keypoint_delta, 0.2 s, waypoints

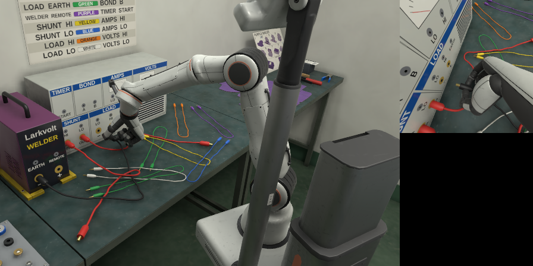R -301 671 1097, -65 76 0, 54 46 70, 3, tips 24 48 154, 26 82 156, 9 64 89, -15 61 79, -31 59 72. Base. Camera 717, 4 49 87, 100 -8 0

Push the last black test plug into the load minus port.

R484502511504503504500498497t504524488i505477487m500499500r500500500l501500500 B500500500
